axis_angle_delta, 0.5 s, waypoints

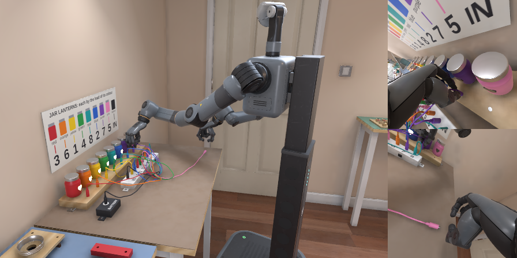R 394 -52 59, -1 0 -100, 100 -5 -1, 7, tips 17 30 108, 25 63 109, 6 44 75, -13 40 67. L 676 235 69, -6 1 -100, -27 -96 1, 0, tips 25 -41 123, 25 -60 122, 6 -35 75, -12 -33 68. Base. Camera -283 1255 617, 48 -82 -31, -86 -50 1

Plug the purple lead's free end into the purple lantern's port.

right position: 0.1 0.1 0.0; rotation: -0.40 0.92 0.01 0.1; gripper: 0.7; thumb: 0.0 0.0 0.0; index: 0.0 0.0 0.0; middle: 0.0 0.0 -0.1; ring: 0.0 0.0 0.0
left position: -0.1 0.0 -1.5; rotation: -0.19 0.98 0.10 0.8; thumb: 0.1 -0.6 -0.2; index: 0.0 0.5 -0.2; middle: 0.0 0.0 0.0; ring: 0.0 0.0 0.0
base: 0.0 0.0 0.0
